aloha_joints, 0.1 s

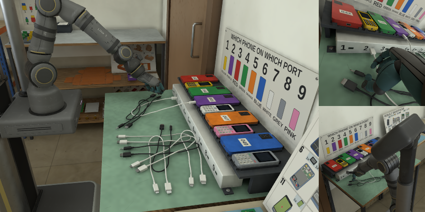R joints -29 11 -32 124 -37 7 83, 518 -21 31, 25 28 -93, 74 -67 0, 9, tips 15 24 91, 15 55 92, 5 37 62. Torso joints 467. Base. Camera 377 -1024 502, 14 88 -46, 99 -14 1
[-0.502, 0.194, -0.564, 2.167, -0.639, 0.119, 1.456, 0.11, 0.015, 0.024, 0.091, 0.015, 0.055, 0.092, 0.005, 0.037, 0.062, 0.467, 0.000, 0.000, 0.000]

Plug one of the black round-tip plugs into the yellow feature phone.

[-0.170, 0.253, -0.241, 2.136, -0.540, 0.033, 1.232, 0.11, 0.015, 0.024, 0.091, 0.015, 0.055, 0.092, 0.005, 0.037, 0.063, 0.467, 0.000, 0.000, 0.000]
